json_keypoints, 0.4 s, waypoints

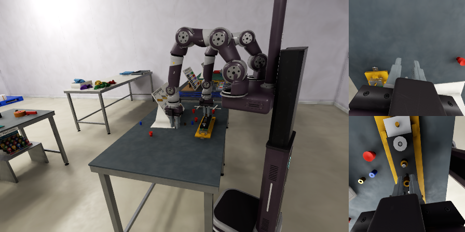R 339 -44 89, 0 0 -100, -94 -35 0, 15. L 376 275 122, 0 0 -100, 100 9 0, 27. Base. Camera -249 1032 569, 59 -72 -36, -79 -61 -7
{"right": {"points": [338.7, -44.0, 209.3, 355.2, -38.0, 89.4, 322.7, -50.0, 89.3]}, "left": {"points": [375.6, 275.6, 242.3, 399.2, 277.4, 122.3, 352.5, 273.0, 122.2]}, "base": [0.0, 0.0, 0.000]}

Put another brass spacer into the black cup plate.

{"right": {"points": [338.4, -43.6, 192.3, 348.3, -40.0, 72.3, 329.2, -47.1, 72.2]}, "left": {"points": [375.3, 275.5, 242.4, 399.0, 277.3, 122.4, 352.2, 273.0, 122.3]}}
